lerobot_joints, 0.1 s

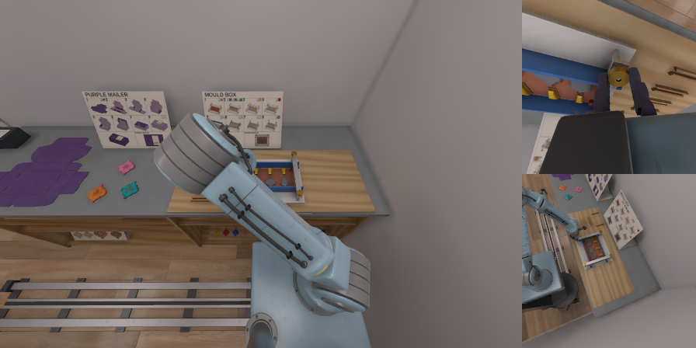R joints -69 45 -43 124 49 40 122, 396 249 92, 0 1 -100, -50 87 1, 25. Torso joints 523. Base. Head 0 54. Camera 13 185 741, 59 0 -81, 0 -100 0
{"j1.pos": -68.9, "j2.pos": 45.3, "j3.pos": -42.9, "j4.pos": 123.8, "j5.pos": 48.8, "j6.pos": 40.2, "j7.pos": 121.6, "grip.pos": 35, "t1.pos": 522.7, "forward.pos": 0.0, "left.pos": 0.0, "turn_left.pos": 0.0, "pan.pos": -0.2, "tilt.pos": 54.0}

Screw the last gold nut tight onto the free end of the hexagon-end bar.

{"j1.pos": -74.6, "j2.pos": 48.9, "j3.pos": -50.6, "j4.pos": 124.8, "j5.pos": 53.1, "j6.pos": 46.2, "j7.pos": 143.6, "grip.pos": 21, "t1.pos": 522.9, "forward.pos": 0.0, "left.pos": 0.1, "turn_left.pos": 0.0, "pan.pos": -0.2, "tilt.pos": 54.0}
